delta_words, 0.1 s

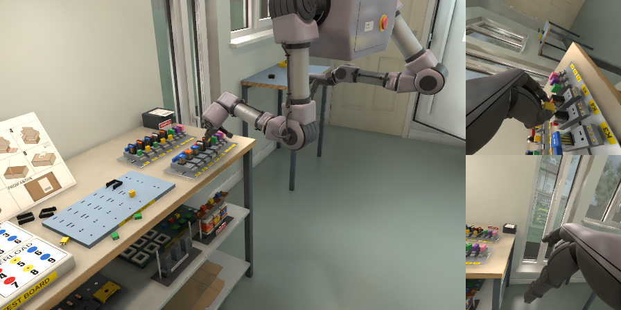R 288 444 1510, -59 81 5, -51 -42 75, 96, tips 15 -12 123, 26 105 124, 5 106 125, -16 106 122, -40 102 103. L -117 547 1308, -46 81 37, -33 23 -92, 4, tips 15 -31 124, 21 -58 126, 5 -43 114, -11 -40 66, -27 -38 59. Base. Camera 655, -1 44 90, 100 3 0

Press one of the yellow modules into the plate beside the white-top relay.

R right 0i500500500r500500500 L right 1 down 25 near 2 tipaway 2 cw 1 tipright 1 close 4t503485495i499514495m500500500r500500500l500500500
